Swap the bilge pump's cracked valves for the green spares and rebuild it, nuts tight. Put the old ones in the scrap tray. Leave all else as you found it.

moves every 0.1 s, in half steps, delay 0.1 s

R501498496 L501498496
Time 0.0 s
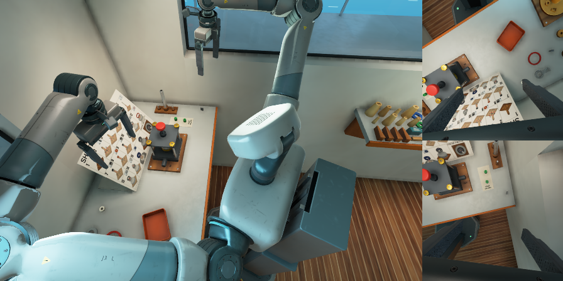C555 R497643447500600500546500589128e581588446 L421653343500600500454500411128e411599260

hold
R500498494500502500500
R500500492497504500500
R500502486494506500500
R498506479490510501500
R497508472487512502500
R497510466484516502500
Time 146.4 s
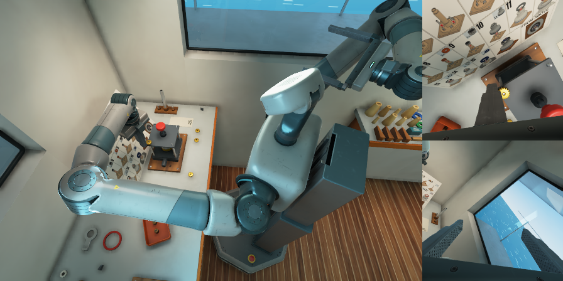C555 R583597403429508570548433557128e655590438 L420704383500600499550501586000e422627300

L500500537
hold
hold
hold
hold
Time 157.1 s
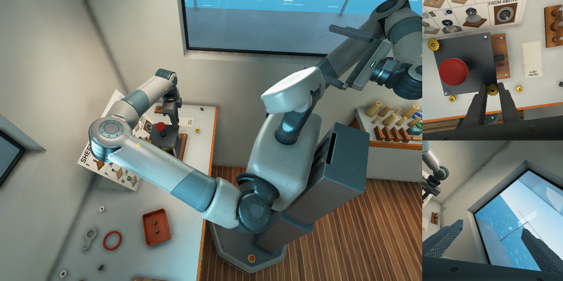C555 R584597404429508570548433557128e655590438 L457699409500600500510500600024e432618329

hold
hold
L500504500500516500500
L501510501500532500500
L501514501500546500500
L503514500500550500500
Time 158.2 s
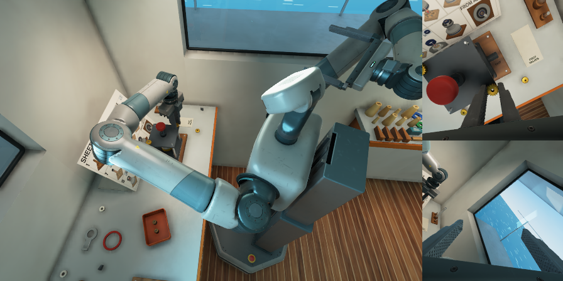C555 R584597404429508570548433557128e655590438 L457703410500600500546500589024e431622330

hold
hold
hold
L501500499501500499512
hold
hold
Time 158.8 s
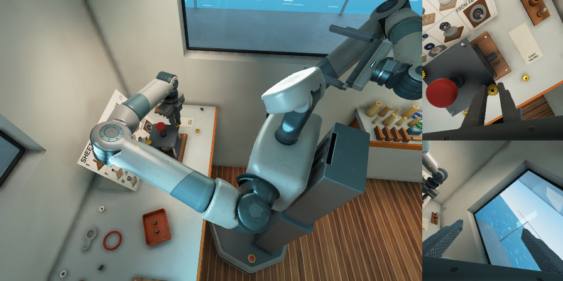C555 R584597404429508570548433557128e655590438 L457703410500600500549500587037e430623330

hold
L508498491
L521498484
L532496479
L538496476
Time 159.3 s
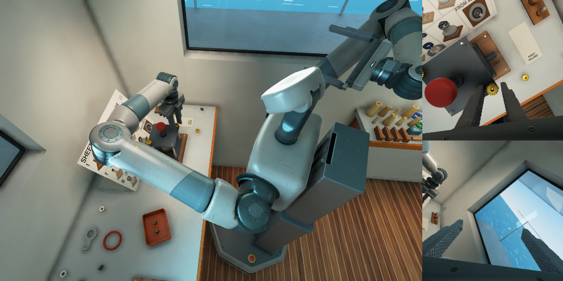C555 R584597404429508570548433557128e655590438 L457703409500600500549500587036e430623329

L534498480500500500494
L524498484
L514498491500500500470
L504498496
L496498501
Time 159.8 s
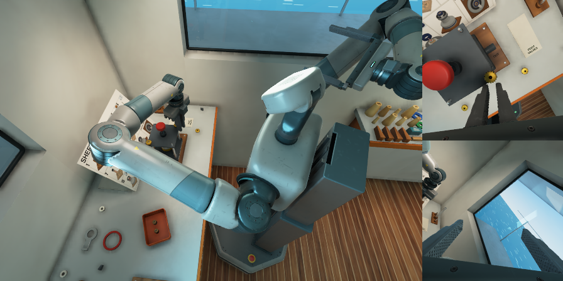C555 R584597404429508570548433557128e655590438 L463703406500600500549500587000e430621329

L487498504
L477498500
L467500487
L455500483
L439500493
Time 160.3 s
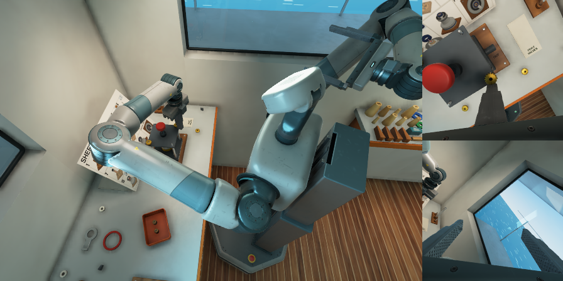C555 R584597404429508570548433557128e655590438 L462703406501600500550499587000e430622328

L436500516
L439500541
L465500564
L503500565503500503500
L536500558
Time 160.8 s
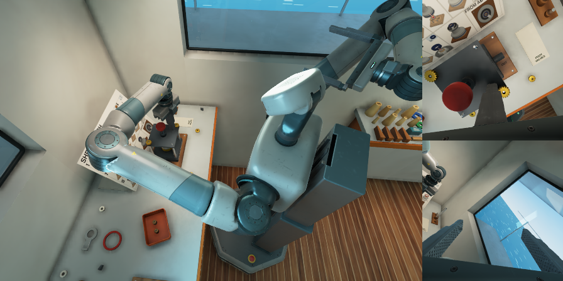C555 R583597403429508570548433557128e655590438 L450703408500600498549501587000e430624329

L561500532
L566500498e510488513
L565500468
L543500445
L511500438
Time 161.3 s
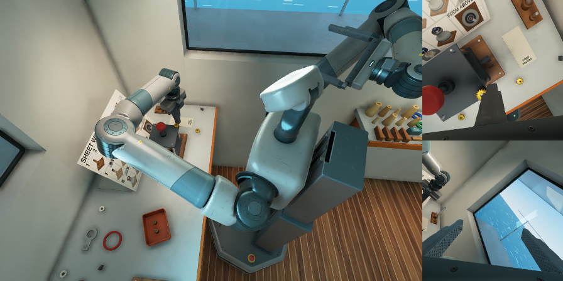C555 R584598405429508570548433557128e656590438 L459703415499600501550500587000e432622334

L480500441
L452500452
L438500481
L432500509
L439500536
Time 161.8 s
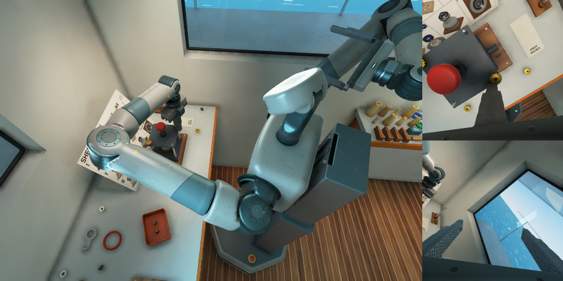C555 R585597403429507570548433557128e655590438 L458703403502600499550500587000e429623325

L468500558
L502500558
L534500556
L557500536
L567500507
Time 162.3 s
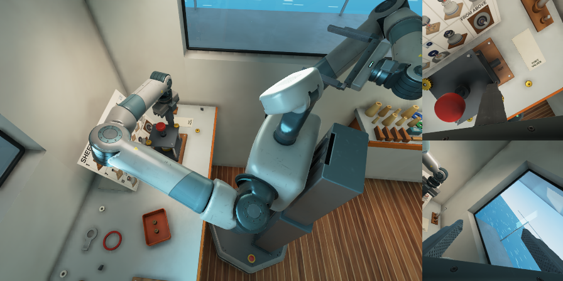C555 R583597404429508570548433557128e655590438 L451704412500600499549501587000e431624331

L563500476
L549500447
L526500442
L515500445
L505500455
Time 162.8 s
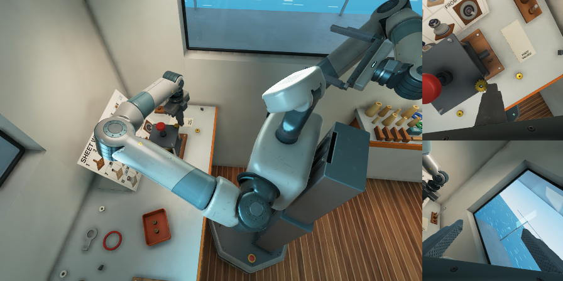C555 R585597404429508570548433557128e656590437 L463704412500600502550499586000e431623332

hold
L507498490
hold
hold
L501498496
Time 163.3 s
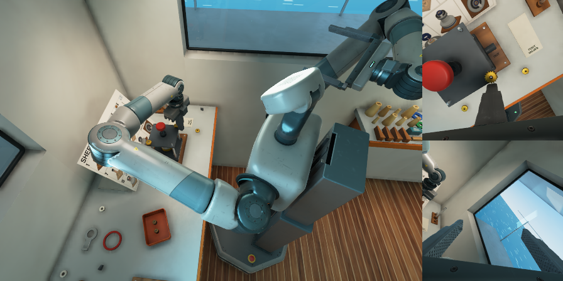C555 R584597404429508570548433557128e655590438 L463704406500600500549500587000e430622329

hold
hold
L500498497500500500536
hold
hold
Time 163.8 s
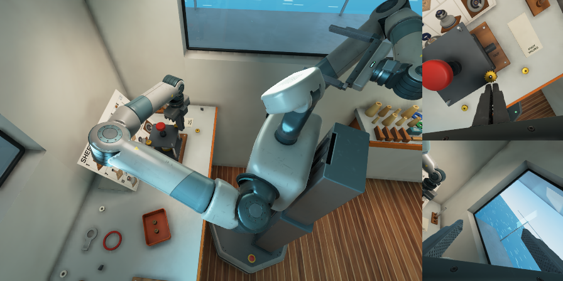C555 R584597404429508570548433557128e655590438 L463704406500600500549500587019e430622329

hold
L499498499
L484500507
L469500514
L462500519
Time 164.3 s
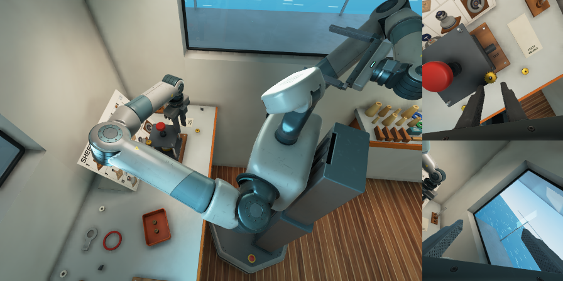C555 R584597404429508570548433557128e655590438 L462704407500600500549500587036e430622329

L466498517
L477498511
hold
hold
hold
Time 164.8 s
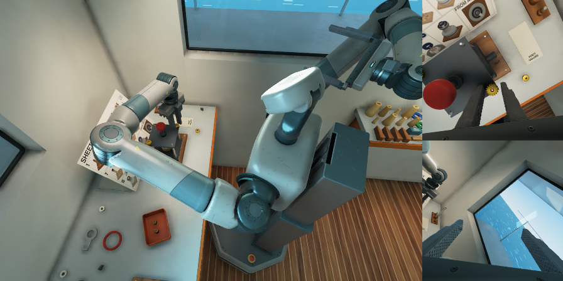C555 R584597404429508570548433557128e655590438 L457704410500600500550500587036e430624330

L500498497500500500464
hold
hold
hold
L501498499500508500500
L501498499500546500500
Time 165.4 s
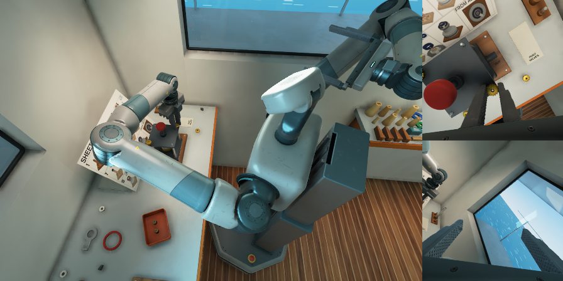C555 R584597404429508570548433557128e655590438 L457704410500600500550500587024e430624330

L501498499500592500500e494518500
L501498499500628500500
L501498499500648500500
L501498499500654500500
L501498499500654500500
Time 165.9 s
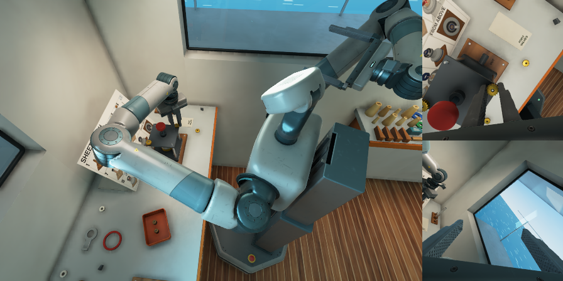C555 R584597404429508570548433557128e655590438 L457704410500600500588500548024e429627330

L501498499500640500500e493526499
L501498499500624500500
L501498499500610500500
L501498499500602500500
L501498499500600500500
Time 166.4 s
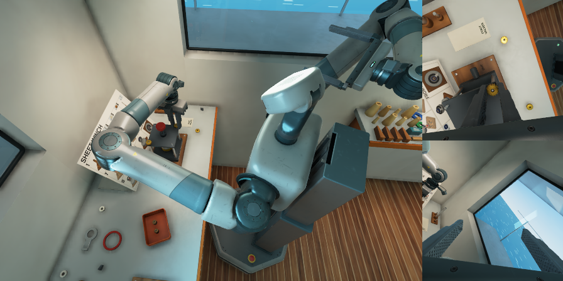C555 R584597404429508570548433557128e655590438 L457704410500600500592500461024e428632330

L501498499501596499500
L500498497500494500500
hold
L500498497
hold
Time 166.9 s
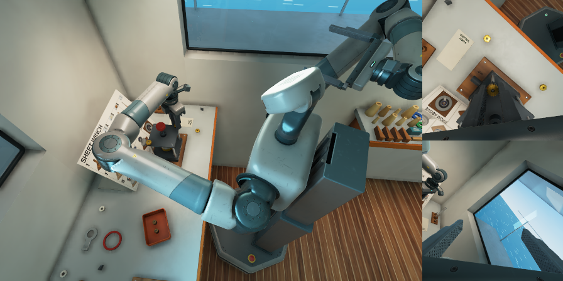C555 R584597404429508570548433557128e655590438 L457704410500600500572500431025e428634330

hold
L501498499501496501514
hold
hold
L500498497501498499500
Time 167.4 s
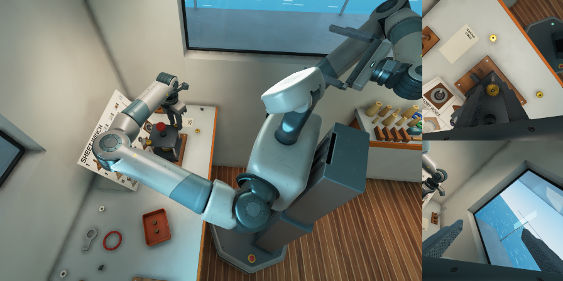C555 R584597404429508570548433557128e655590438 L457704410499600500580500440038e428634330

hold
hold
hold
hold
hold
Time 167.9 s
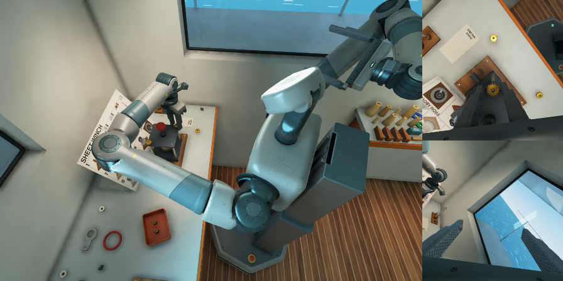C555 R584597404429508570548433557128e655590438 L457704410500600500580500440038e427634330

hold
L501480496
L504462499499496501500
L513446507499480501500
L527448521499462501500
L547472544500446500500
L565504562500438500500
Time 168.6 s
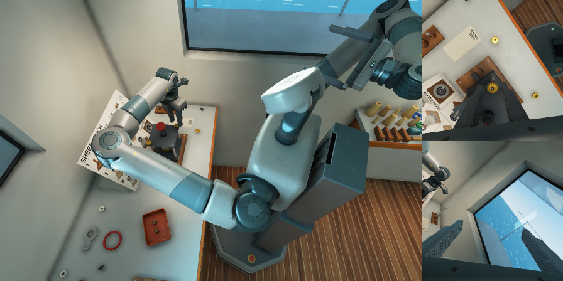C555 R584597404429508570548433557128e655590438 L458698411500600500585500447038e429630331

L573546569501434501500e542504583
L571580567501434501500e540524585
L563608556501434501500e533544575
L553624546503434500500e527560566
L544634538501434499500
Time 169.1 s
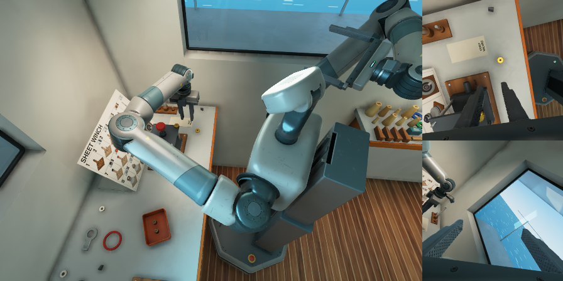C555 R584597404429508570548433557128e655590438 L471709424499600499600501491038e437633349

L538636535503434500500
L534628531503434500500
L531612528503438500500
L523576520501454501500
L513542510
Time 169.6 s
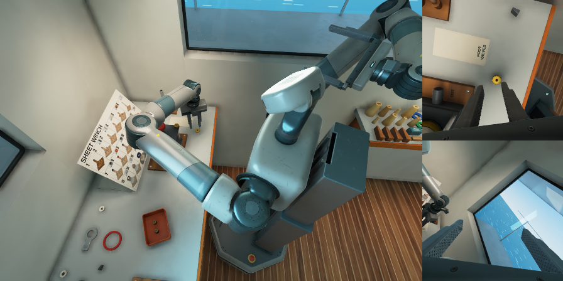C555 R584597404429508570548433557128e655590437 L478732431500600500595500530038e441645356

hold
hold
hold
L500498497501500499500
hold
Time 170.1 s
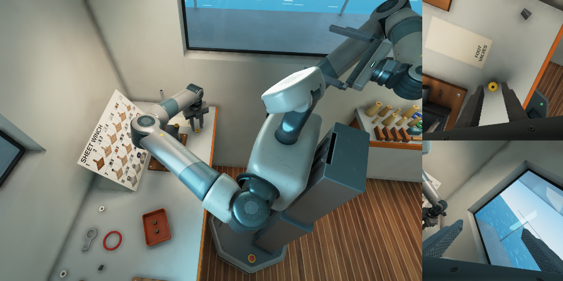C555 R584597404429508570548433557128e655590437 L479737432499600500591501541038e443648359

hold
L501514496
L503530494
L503536494
L503530497
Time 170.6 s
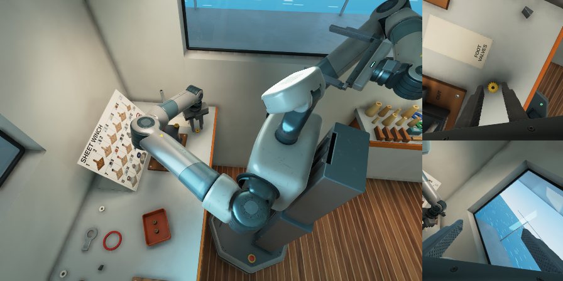C555 R584597404429508570548433557128e655590437 L479740432500600500591500541038e442649358

hold
hold
L500502497
L500500497500500500462
hold
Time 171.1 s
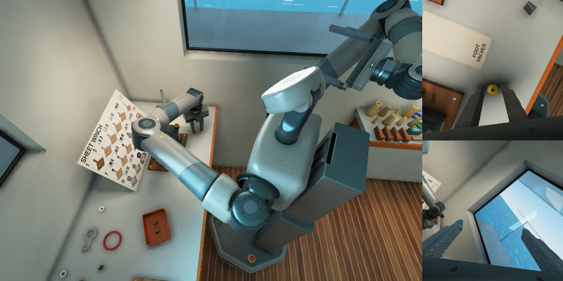C555 R584597404429508570548433557128e655590437 L480743432500600500591500541034e442652359

hold
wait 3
L501490499
L500476497500498500500
L490444493500484500500
L477412489500470500500
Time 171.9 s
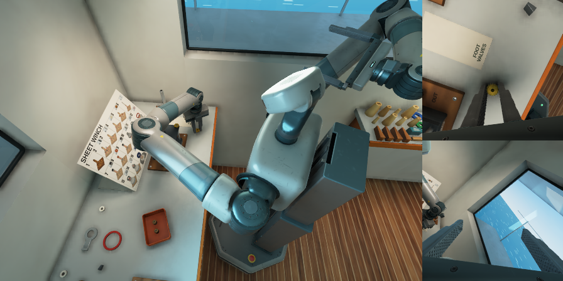C555 R584597404429508570548433557128e655590437 L479741432500600500591500541025e442651359

L457392483500458500500
L442388476500454500500
L428390471500452500500
L419394468500450500500
L416396468500450500500
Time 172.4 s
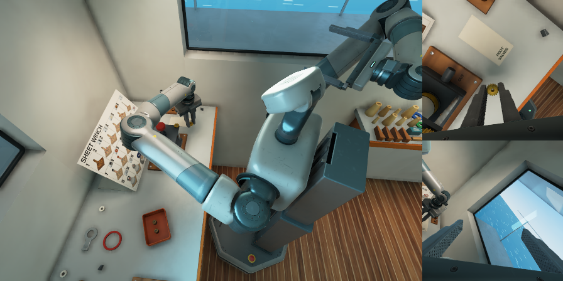C555 R584597404429508570548433557128e655590437 L470722428500600500576500565025e439640352

L415398467500450500500
L415398467500450500500
L412400464500450500500e487440448
L408408460500450500500e487444445
L402418457500450500500
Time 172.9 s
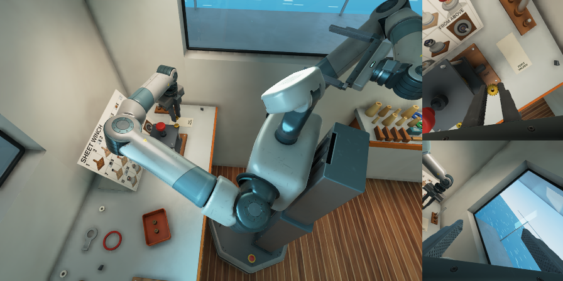C555 R584597404429508570548433557128e655590438 L451701422500600500548500588025e434626339

L394442451500450500500
L391470451500450500500
L405502454499452501500
L426526464499454501500
L455532478499466501500
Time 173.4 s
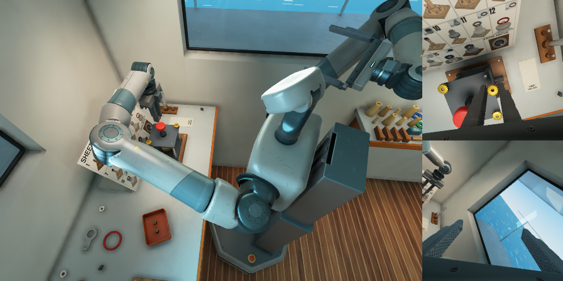C555 R584597404429508570548433557128e655590438 L432696413500600500517500599025e430623329

L479526487
hold
hold
hold
L500500497
hold
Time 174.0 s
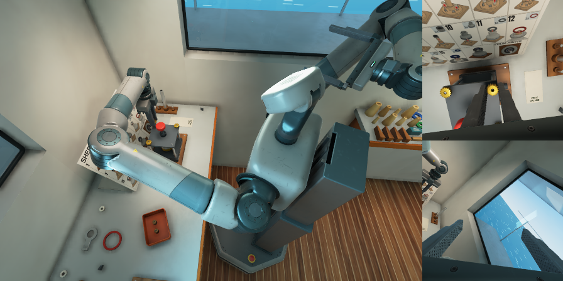C555 R584597404429508570548433557128e655590438 L429699412500600499508501600025e429625328

hold
L501506499501514501500
L501512499501530501500
L501516499500544500500
L501514499500550500500
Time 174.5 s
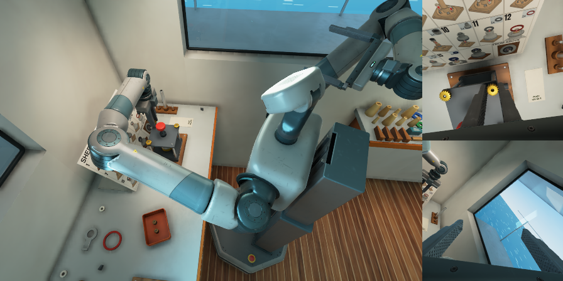C555 R584597404429508570548433557128e655590438 L429701412499600500519500598025e428626328

L501512499500552500500
L503508497500550500500
L500506497501536499500
hold
L501502499
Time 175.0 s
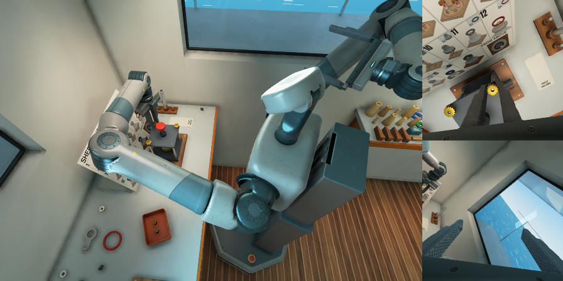C555 R584597404429508570548433557128e655590438 L429703412500600500546500589025e428629328

hold
hold
L500498497500500500500
hold
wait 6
L500498497500500500511
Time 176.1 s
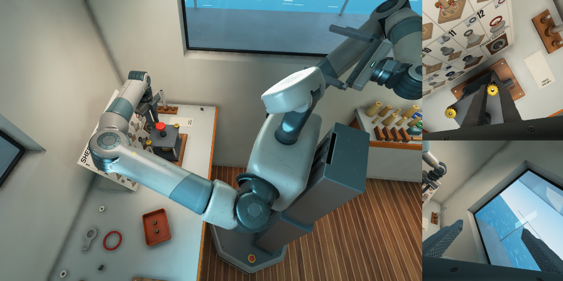C555 R584597404429508570548433557128e655590438 L429703412500600500547500588025e428629328

hold
hold
L494498503
L482500510
L470500516
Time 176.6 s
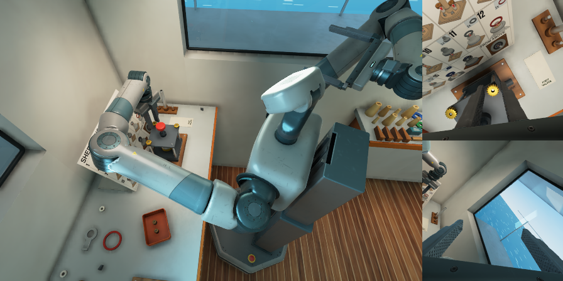C555 R584597404429508570548433557128e655590438 L428703413500600499547501588036e428629328

L463500517500500500494
L468498516
L479498510501500501470
hold
L499498499
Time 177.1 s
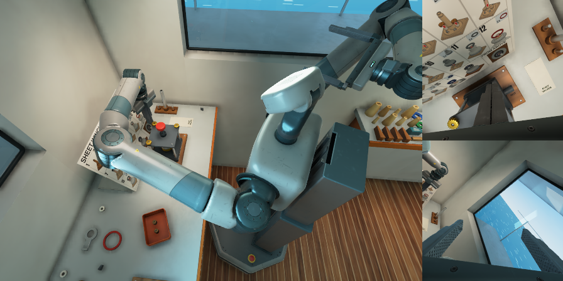C555 R584597404429508570548433557128e655590438 L423703416500600499547501588000e429631331

L507498493
L514498489
L524498496
L535498510
L548498511
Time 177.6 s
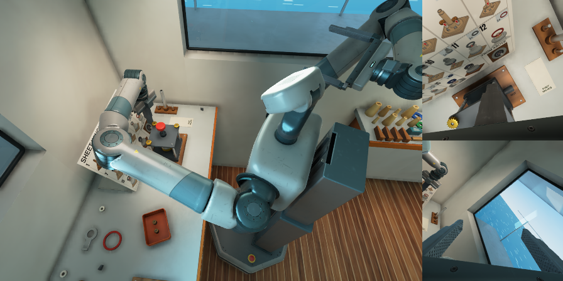C555 R584597404429508570548433557128e655590438 L424703416499600500547500588000e429630331

L562498500
L565500477
L560500453
L525500435497500497500
L492500434
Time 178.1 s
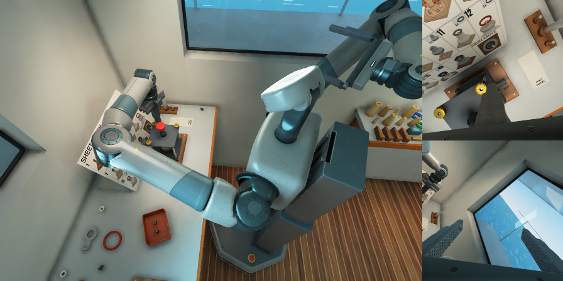C555 R585597404429508570548433557128e656590437 L435703415499600501548499588000e428629329

L463500444
L442500471
L436500502
L438500529
L459500550
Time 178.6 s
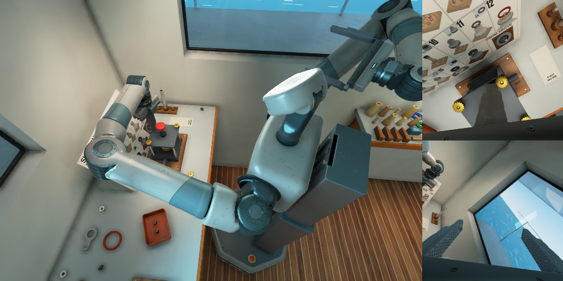C555 R584597403429507570548433557128e655590438 L428703406501600499548500588000e426630323

L491500558
L523500556
L551500545
L565500517
L572500490
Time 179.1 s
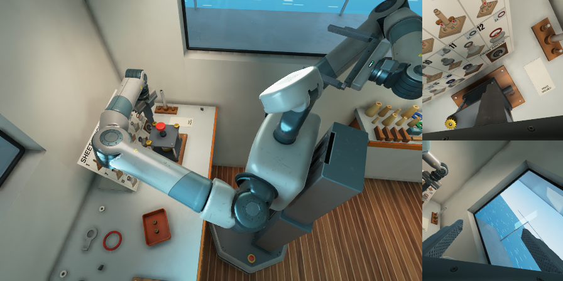C555 R583598405429508570548433557128e656590438 L426703418498600500547501588000e429630332

L562500460
L529500439
L495500439
L464500439
L443500461
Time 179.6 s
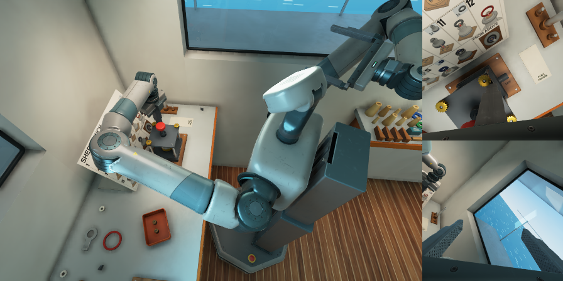C555 R585597404429508570548433557128e656589437 L435704410501600500548499588000e427630325

L435500489
L439500522
L451500550
L473500553
L486500551
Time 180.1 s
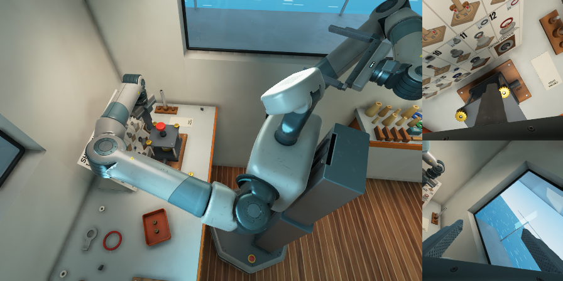C555 R583597403429508570548433557128e655590438 L424704409500600499547501588000e426631325

L497500540
hold
hold
hold
hold
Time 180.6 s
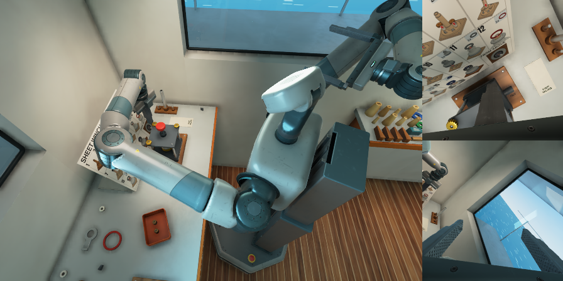C555 R584597404429508570548433557128e656590438 L423704416500600500548501588000e428632331

hold
L501498499500500500536
hold
hold
hold
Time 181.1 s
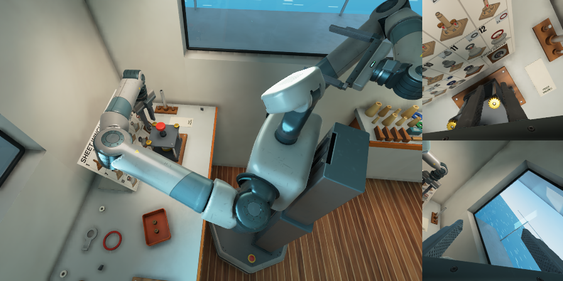C555 R584597404429508570548433557128e655590438 L423704416500600500548500588036e428632331

hold
L511498491
L527498484
L537496477e496486479
L539496477e496486479
L531498480e497488483
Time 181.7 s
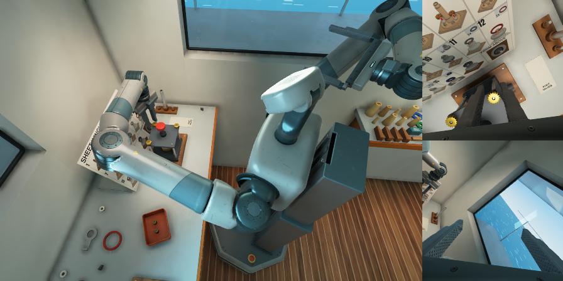C555 R584597404429508570548433557128e655590438 L427704414500600500548500588036e428630329

hold
hold
hold
L503498497500500500464
hold
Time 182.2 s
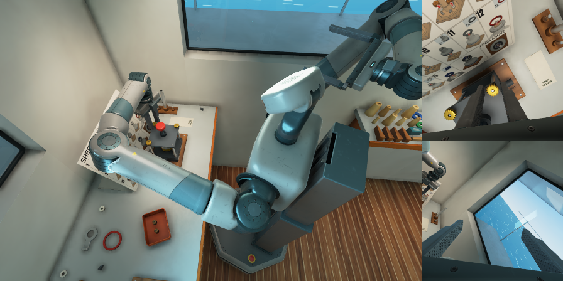C555 R584597404429508570548433557128e655590438 L429704412500600500548500588025e428630328

hold
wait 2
L501498499500528500500
L501498499500574500500
L501498499500616500500
L501498499500642500500
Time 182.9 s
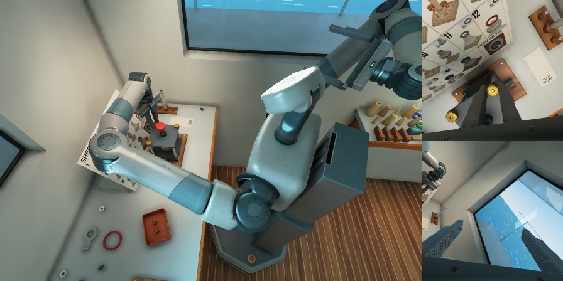C555 R584597404429508570548433557128e655590438 L429704412500600500558500582024e427630328

L500496497500652500500
L500496497500656500500
L500496497500646500500
L500496497500628500500
L500496497500612500500
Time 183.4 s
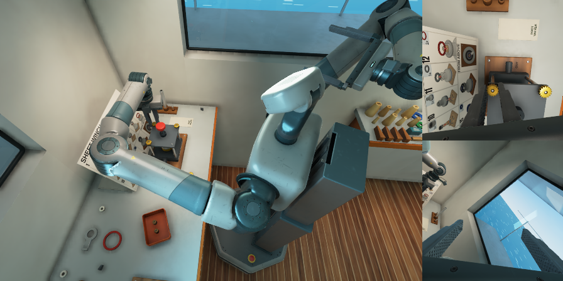C555 R584597404429508570548433557128e655590438 L429704412500600500600500498024e426635327

L500496497500604500500
L500496497500602500500
L500498497500498500500
hold
hold
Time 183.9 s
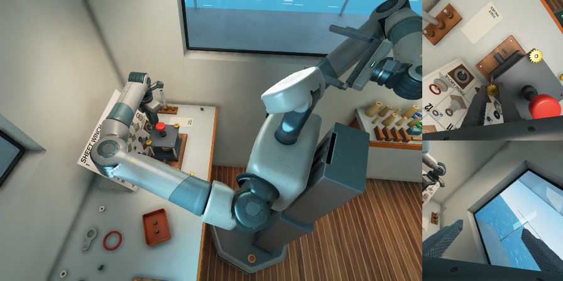C555 R584597404429508570548433557128e655590438 L429704412500600500581500442025e426637327

hold
L501498499
L501498499500494500514
hold
hold
